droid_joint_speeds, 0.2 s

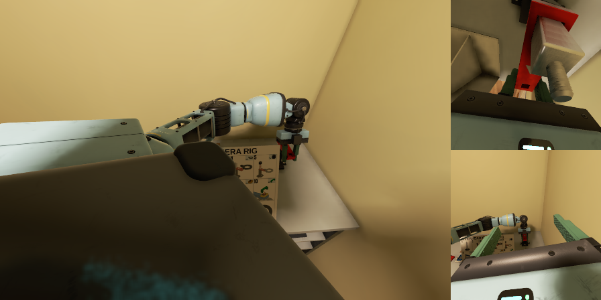R joints 87 33 -22 137 -111 69 22, 379 -63 1371, 52 85 -7, 84 -50 20, 110. L joints 92 38 -75 59 -82 91 82, 576 294 938, -15 -33 -93, 89 -46 2, 34. Torso joints 474. Base. Head 57 43. Camera 111 70 1399, 39 61 -69, 84 -54 0

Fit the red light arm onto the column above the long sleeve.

[0.00, 0.00, 0.00, -0.01, 0.00, 0.00, 0.00, 0.00, -0.03, -0.02, -0.01, -0.04, -0.01, -0.03, -0.03, 1.00, 0.000, 0.000, 0.000, 0.00, 0.00, 0.00]
